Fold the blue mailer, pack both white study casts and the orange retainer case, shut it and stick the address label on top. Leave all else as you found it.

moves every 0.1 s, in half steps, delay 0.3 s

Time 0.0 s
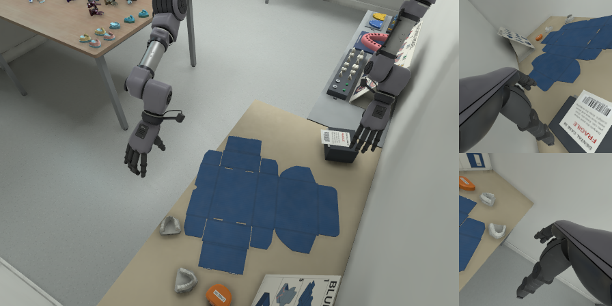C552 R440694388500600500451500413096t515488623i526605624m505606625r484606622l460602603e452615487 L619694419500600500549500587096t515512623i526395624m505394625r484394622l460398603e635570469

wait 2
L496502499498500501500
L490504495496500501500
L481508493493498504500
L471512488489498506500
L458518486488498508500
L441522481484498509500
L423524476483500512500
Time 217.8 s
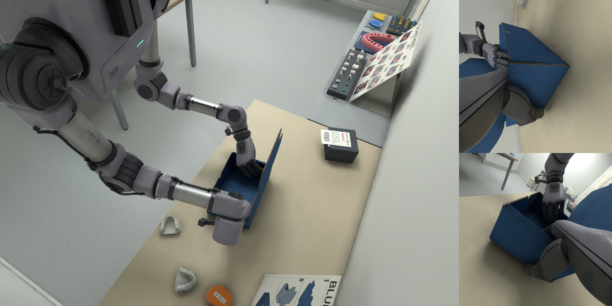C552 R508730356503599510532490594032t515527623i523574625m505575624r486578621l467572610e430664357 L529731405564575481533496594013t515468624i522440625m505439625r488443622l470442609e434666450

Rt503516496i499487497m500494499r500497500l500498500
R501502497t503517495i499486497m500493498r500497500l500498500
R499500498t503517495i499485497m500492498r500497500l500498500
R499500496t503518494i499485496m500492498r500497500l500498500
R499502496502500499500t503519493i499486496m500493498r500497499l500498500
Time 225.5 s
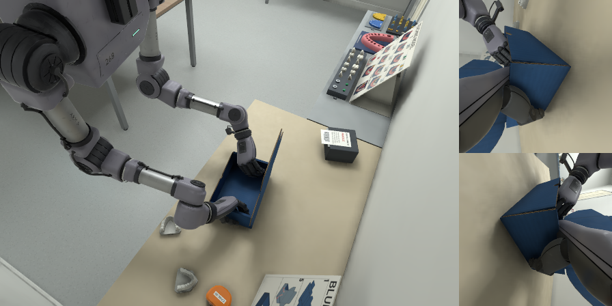C552 R510730354559577477539497592006t514539623i521559624m505560625r488561622l469563609e405666373 L530730405563575480533496594017t515470625i522438625m505438625r488437622l468436609e435665452

R490526501l500501500 Lt500497498i500499500
Rt500501500i500499500m500500499r500501500l500501500 Li500499500m500499500r500499500l500499500
R490524501i500499500m500501500 L496500501t500497499
Rt500499500i500502500m500502500r500502500l500502500 L496498501t500499500i500498500m500498500r500498500l500498500
R490518501t500496500i501506500m500505501r500505500l499505500 L496494501496502499500t500501500i500497500m500497500r500497500l499497500
R490512501t501497499i500503500m500501500r500501500l500501500 L496490501r500498500
R490508501t501494499i500504500m500503500r500502500l500502500 L496486501t500504500i500496500m500496500r500496500l499496500
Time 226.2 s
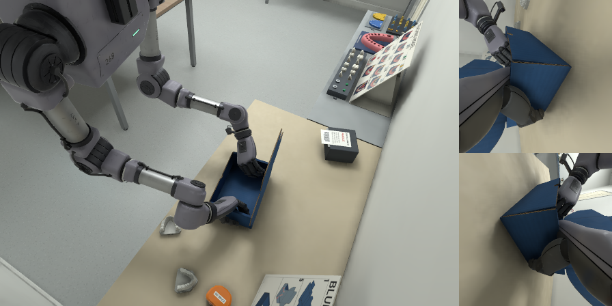C552 R510730354559577478539497592008t514537624i522559625m505561624r488562622l468563609e405666373 L530730405563575480534497594019t515470624i522436625m505436625r488435622l468435609e435665453

R490498501t501496500m500501500 L496480501497500503500i500499500m500499500r500499500l500499500
R490468503503496497500t500493501i501506501m500505501r500504500l499504500 L497454503498502513500t500506501i500496500m500496500r500496500l499497500
R495436504508496504500t500496501i500504501 L498428507500504525500t500503501i500498500m500499500r500499500l500499500
R502424499513496513500t500493500i501507500m500506500r499506500l499506500 L502420506500504534500t500504500i500497500m500497500r500497500l499497500
R502434499517496520500t500498500i500502500m500502500r500502500l500501500 L500434506502504537500t500501500i500499500m500499500r500499500l500499500
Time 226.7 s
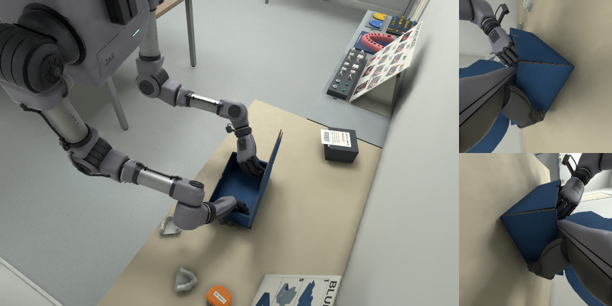C552 R509729353561576478538497593018t515531623i522564625m505565625r488565622l468567609e404666373 L529727405562575478534500594026t515473624i522432625m505432625r487431622l467430609e435665453

R498448501520496523500t500495500i500504500m500504500r500504500l499504500 L499446509502506537500t500502500i500498500m500497500r500497500l499497500
R497452499520496523500t500497500m500502500r500501500l500501500 L499448511498504539500m500498500r500499500l500499500
R497458499521496525500t500496500m500502500r500502500l499503500 L502458525496500533500t500504500i500496500m500496500r500496500l499496500
R497460497521496525500l500501500 L500466540495494525500t500502500i500499500m500499500r500499500l500499500
R484470484519500519500t500496500i500503500m500503500r500504500l499503500 L499474551498490520500t500504500i500496500m500496500r500496500l499496500
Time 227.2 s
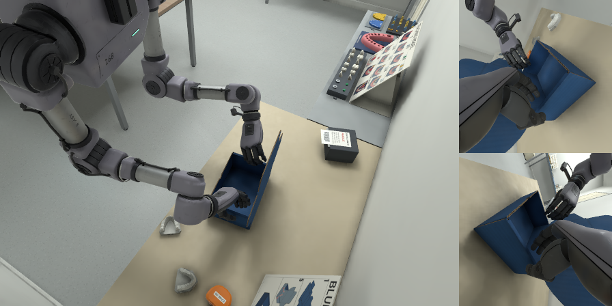C552 R508714354552585489535491593031t515525624i523571625m505570625r487571622l467572609e406666371 L527711407539589476536509593034t515478624i523429625m505429625r487428622l467428609e442666454

R471478467516506516500t500498500i500501500m500502500r500502500l500501500 L500474552497490518500t500501500i500499500m500499500r500499500l500499500
R461484456516510516500t501495500i500504500m500505500r500505500l499504500 L499474555495490518500t500504500i500496500m500496500r500496500l499496500
R461484458515512514500t501498500i500501500m500501500r500501500l500501500 L498472558495490518500t500501500i500499500m500499500r500499500l500499500
R463486457514516512500t500496500i500504500m500504500r500504500l499504500 L496470564497492518500t500505500i500496500m500496500r500496500l499496500
R463488457513518513500t500499500i500501500m500501500r500501500l500501500 L493472570499494515500t500501500i500499500m500499500r500499500l500499500
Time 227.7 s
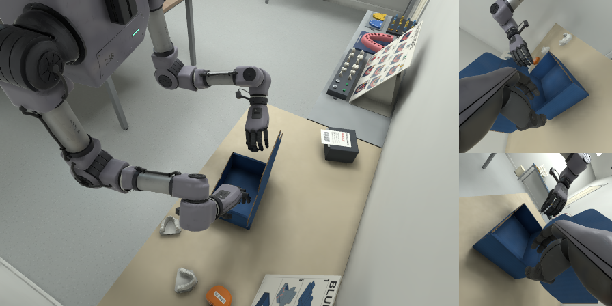C552 R504705352535593503538482591040t514520624i523574625m505574625r487575622l466575609e408667360 L527702417520595475529519594042t515481624i523424625m505424625r487424622l466424609e449666468

R469492455510524511500t500496500i500504500m500505500r500504500l499504500 L488474580499496509500t500504500i500496500m500496500r500496500l499496500
R473498456507532510500t500499500i500501500m500501500r500501500l500501500 L487476582t500506500i501495500m500495500r499495500l499496500
R478504459505536509500t500496500i500504500m500504500r500504500l499504500 L489486556
R483506461501538508500t500499500i500501500m500501500r500501500l500501500 L495494523l499497500
R489506459498538507500t500495500i500505500m500504500r500504500l499504500 L499500498498500501500
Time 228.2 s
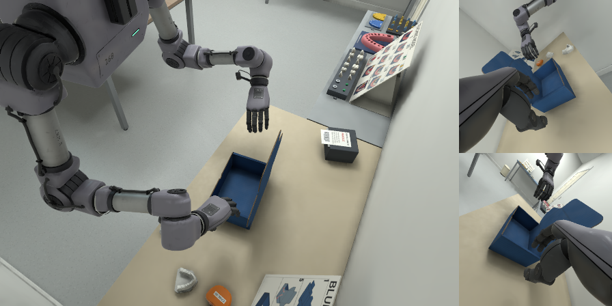C552 R495701340525596510553478582047t515516624i523578625m505578625r486578622l465579609e397664342 L525694434510596474520524595049t515485624i523421625m505421626r486421622l465420609e452661495

R494506462497540505500t500499500i500501500m500501500r500501500l500501500
R497508463499540504500t500496500i500504500m500504500r500504500l499503500
R499508465500540506500t500499500i500501500m500501500r500501500l500501500
R502508461502538506500t500496500i500504500m500504500r500504500l499504500
R505508463502538506500t500499500i500501500m500501500r500501500l500501500
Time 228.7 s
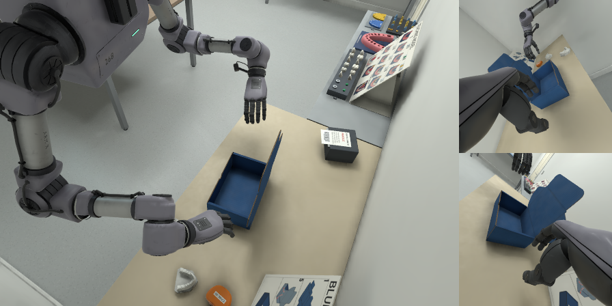C552 R491702330521598504578481559056t515511624i524582625m505582625r486582622l464583609e387661338 L523692441509596473519525595059t515490624i524417625m505416625r486416622l464415609e452656507

R504508461502540506500t500496500i500504500m500504500r500504500l499503500
R507508462502540506500t500499500i500501500m500501500r500501500l500499500
R507508462502538506500t500495500i500504500m500504500r500504500l499503499
R509508462502540508500t500499500i500501500m500501500r500501500l500501500
R509506462502540506500t500496500i500504500m500504500r500504500
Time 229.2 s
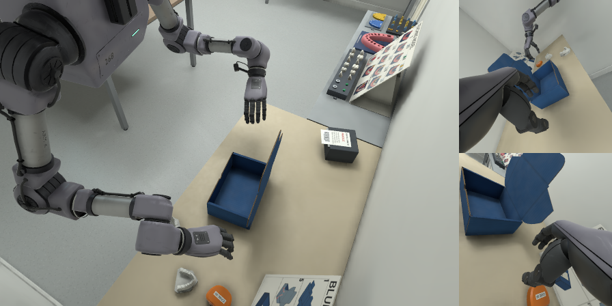C552 R491704320516599499595485528062t515509624i524585625m505586625r486585622l464587610e385661340 L523692441509596473519525595059t515490624i524417625m505416625r486416622l464415609e452656507

R509506462502538506500t500499500i500501500m500501500r500501500
R507506462502538506500t500495500i500504500m500504500r500505500l499503499
R507506462502538506500t500499500i500501500m500501500r500501500l500502499
R509508462502540506500t500496500i500504500m500504500r500504500l499504498
R509508462502538508500t500499500i500501500m500501500r500501500l500501499
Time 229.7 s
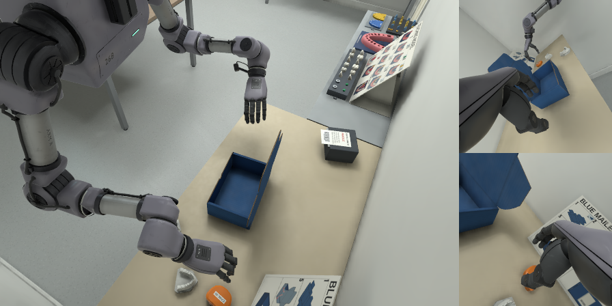C552 R493706310510599498599490493070t515504624i524590626m505590625r485590622l463589609e389663343 L523692441509596473519525595059t515490624i524417625m505416625r486416622l464415609e452656507

R509506462502538508500t500495500i500504500m500505500r500505500l499503499
R508506460502538508500t500498500i500501500m500501500r500501500l500501500
R507506464502538506500t500496500i500504500m500504500r500504500l499503499
R506506467502534506500t500494500i501507500m500506500r499506500l499505498
R505506477501522504500
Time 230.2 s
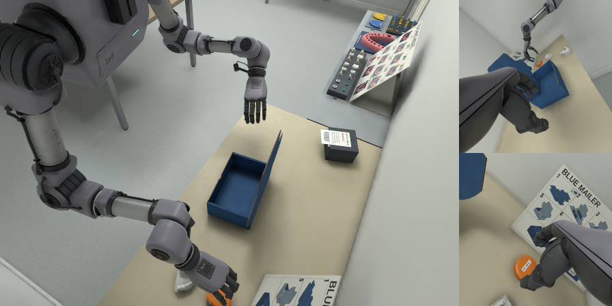C552 R494708300504600499592496460077t515501624i525593626m505593625r485593622l462592607e396664344 L523692441509596473519525595059t515490624i524417625m505416625r486416622l464415609e452656507

R503502489501510502500
R501500497500504500500
R500500500
hold
hold
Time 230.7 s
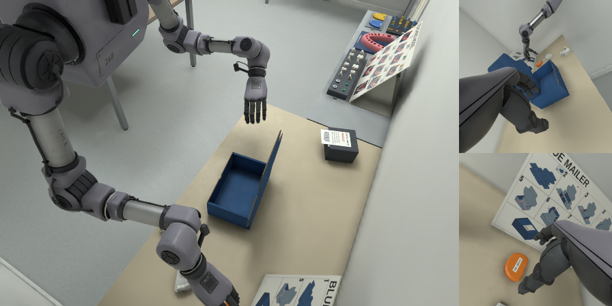C552 R496709293500600500580500440093t514493624i525601626m505600626r484601622l461598605e403665343 L523692441509596473519525595059t515490624i524417625m505416625r486416622l464415609e452656507

hold
hold
R502500499
hold
R503498501
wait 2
R501538496500504500500
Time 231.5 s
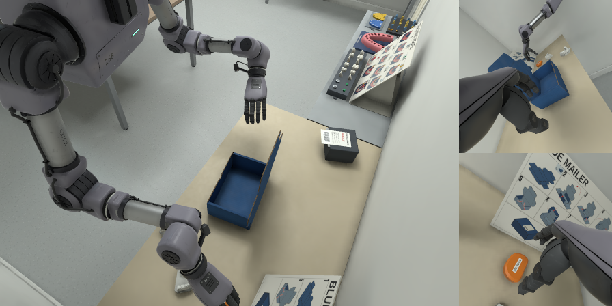C552 R496709293500600500579500439093t514493624i525601626m505601625r484601622l461598605e403665343 L523692441509596473519525595059t515490624i524417625m505416625r486416622l464415609e452656507

R500574494500506500500
R499592496500506500500
R499582496
R499568498
R500548500t501502500i500499500m500499500r500499500l500499501
